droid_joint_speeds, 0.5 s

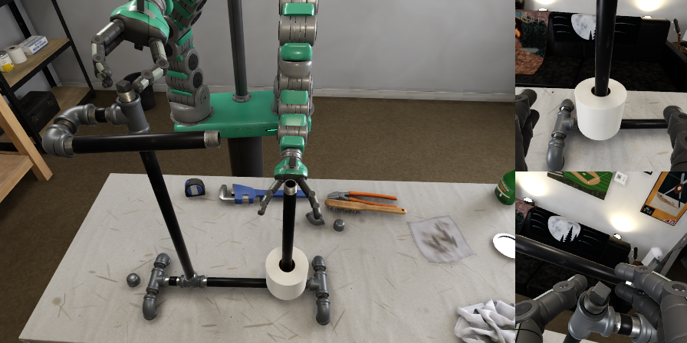R joints 27 2 -20 14 35 14 74, 780 -154 677, 93 -14 -34, 0 -92 38, 28, tips 0 -23 146, 12 22 147, -12 22 147. L joints -7 7 0 37 -1 -18 89, 696 126 222, 92 -13 -38, -14 -99 0, 126, tips 0 75 146, 12 -74 147, -12 -74 147. Camera 1261 41 925, -72 1 -70, 4 100 -4

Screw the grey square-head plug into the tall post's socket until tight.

[-0.59, 0.06, 0.53, 0.09, 0.05, -0.04, -1.25, 0.77, 0.000, 0.000, 0.000, 0.000, 0.000, 0.000, 0.000, 0.000, 0.000, 0.00, 0.00, 0.00, 0.00, 0.00, 0.00, 0.00, 0.00, 0.000, 0.000, 0.000, 0.000, 0.000, 0.000, 0.000, 0.000, 0.000]
